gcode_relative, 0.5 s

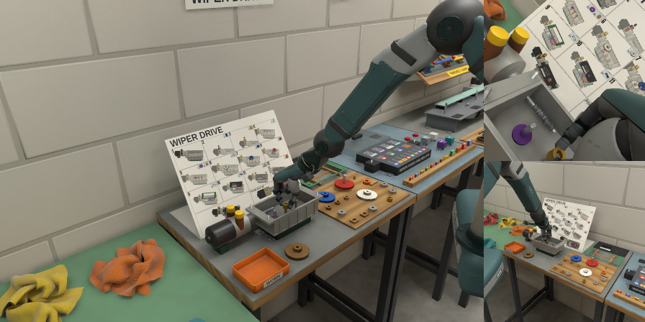R 197 598 930, 0 0 -100, 25 97 0, 2, tips 15 36 124, 16 62 125, 7 44 63. Base. Camera -648 315 1472, 82 40 -41, 43 -90 -4

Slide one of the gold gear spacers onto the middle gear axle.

G91 G1 X0.0 Y0.6 Z-11.0 A0.0 B0.0 C0.0 S0.3
